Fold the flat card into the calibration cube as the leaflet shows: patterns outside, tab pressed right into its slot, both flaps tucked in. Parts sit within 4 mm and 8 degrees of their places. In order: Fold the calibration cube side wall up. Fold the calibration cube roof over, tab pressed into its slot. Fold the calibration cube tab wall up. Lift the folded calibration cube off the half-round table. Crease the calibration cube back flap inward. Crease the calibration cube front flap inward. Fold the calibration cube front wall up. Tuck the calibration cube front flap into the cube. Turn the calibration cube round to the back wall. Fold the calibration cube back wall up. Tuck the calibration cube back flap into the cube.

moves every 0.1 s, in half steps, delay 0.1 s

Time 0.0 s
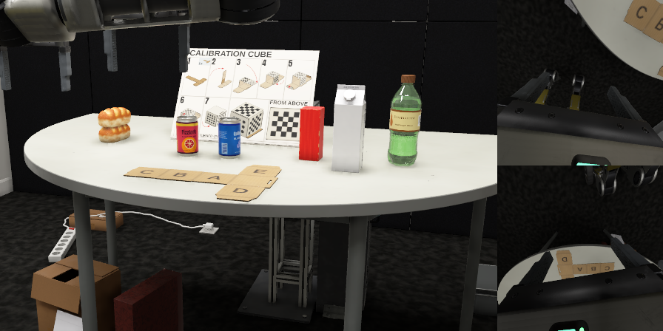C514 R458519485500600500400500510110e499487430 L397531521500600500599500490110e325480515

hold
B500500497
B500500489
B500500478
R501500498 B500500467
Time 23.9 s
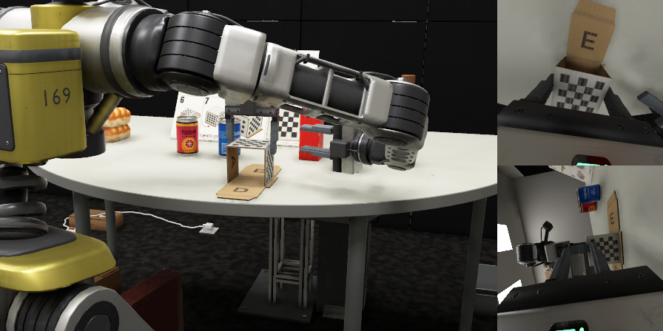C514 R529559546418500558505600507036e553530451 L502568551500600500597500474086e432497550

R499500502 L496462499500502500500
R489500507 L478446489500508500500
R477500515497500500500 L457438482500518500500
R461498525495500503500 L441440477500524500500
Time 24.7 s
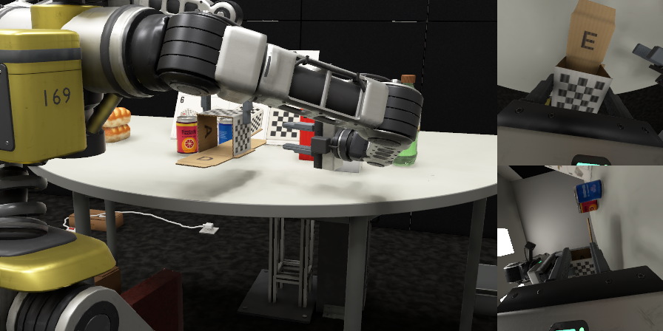C514 R519559553418500558502600503036e552532455 L486549544500600500588500453086e416484556

R448500534496500502500e490502528 L460476485499516502500
R449500536e488500529 L481488492500510500500
R450500534e487502531 L494496498
R460500526
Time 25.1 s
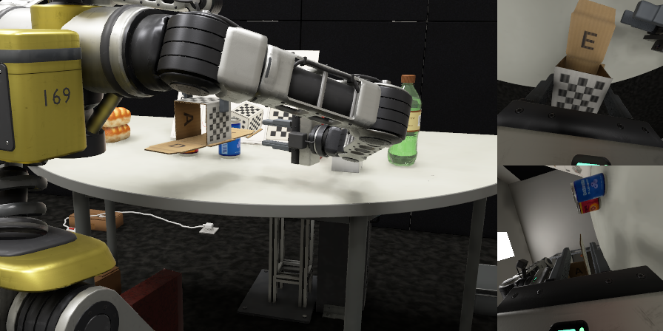C514 R506558561418500557500600500036e549533463 L477543540501600500581500442086e407480557

R473500519
R487500510
hold
hold
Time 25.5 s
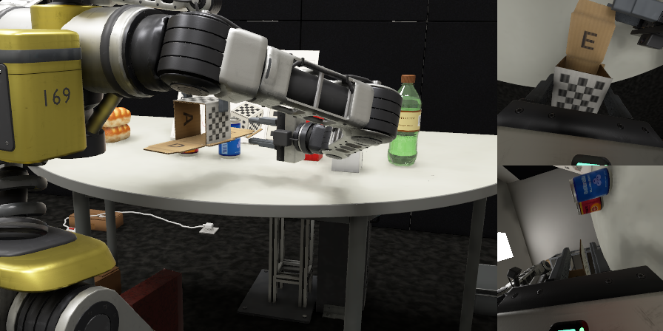C514 R501558565418500558500600500036e548533465 L477543541500600500581500442086e408480557

R500500500
R500500500500500500464
hold
hold
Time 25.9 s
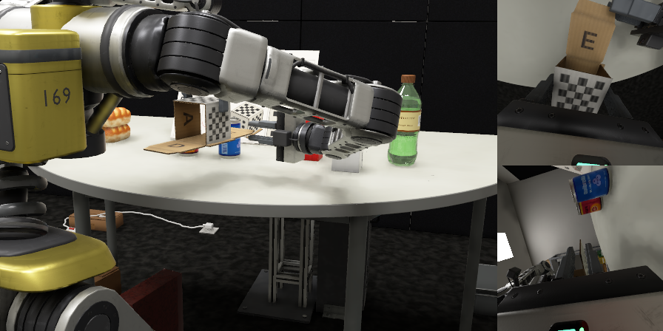C514 R501558565418500558500600500002e548533465 L478543541500600500581500442086e408480557

hold
R500498500504500498500
R500494500523500485500
R498492499544500469500
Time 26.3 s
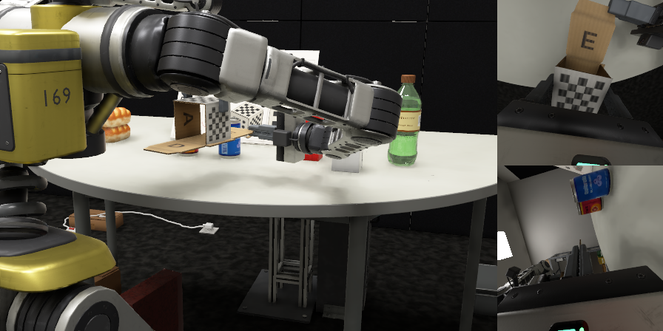C514 R501558565418500558505600507002e548534465 L478543541500600500581500442086e408480557

R498488496567500454500
R495486493584500443500
R495486491591500438500e500516482
R493488489592500436500e500516482
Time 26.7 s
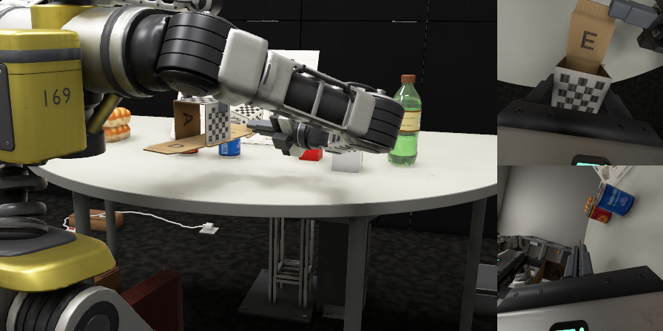C514 R500555563418500558541571558002e548537462 L477543541500600500581500442086e408480557

R490492487594500435500e498520480
R489496485592500436500e497526479
R492498485592500436500e494528479
R492502485592500436500e491528482
